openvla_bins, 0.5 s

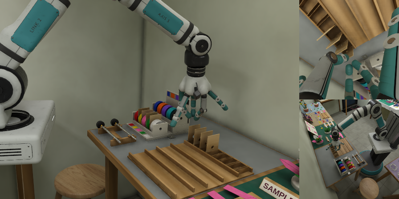R 152 54 1005, 1 91 41, -51 -35 79, 13, tips 0 -14 147, 112 -37 130, 9 11 147, -9 12 146, -112 -36 130. Base. Camera 448, 4 -96 -28

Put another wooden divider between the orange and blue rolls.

173 155 94 123 126 136 22 128 128 128 128 128 128 128 128 128 128 128 128 128 128 128 128 128 128
